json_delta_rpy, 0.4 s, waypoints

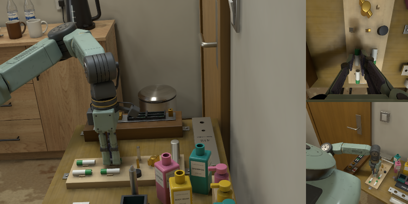R 584 -139 45, 0 0 -100, -24 -97 0, 18. Base. Camera 550 -1076 610, 15 90 -41, 98 -20 -8

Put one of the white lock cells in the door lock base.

{"arm": {"position": {"x": 0.0, "y": 0.0, "z": -3.0}, "grip": 0.07}, "base": {"forward": 0.1, "left": 0.0, "turn_left": 0.0}}
